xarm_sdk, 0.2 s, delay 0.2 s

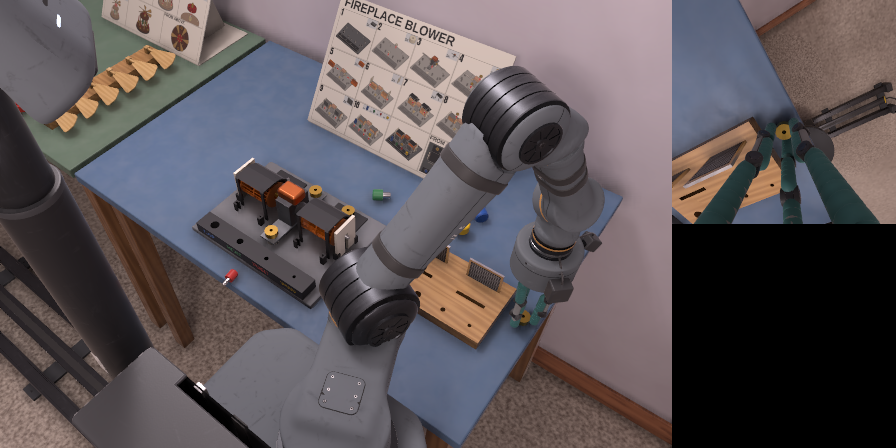R 481 -76 22, 0 0 -100, 26 -97 0, 24. Base. Camera -145 -198 940, 49 43 -76, 63 -78 -3
arm.set_servo_cartesian([481.5, -76.2, 22.0, -179.8, 0.1, 15.1])
arm.set_gripper_position(163)
base.move(0.0, 0.0, 0.0)

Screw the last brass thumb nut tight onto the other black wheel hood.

arm.set_servo_cartesian([482.5, -55.8, 100.6, -179.9, -0.1, 22.7])
arm.set_gripper_position(91)
base.move(0.0, 0.3, 0.0)
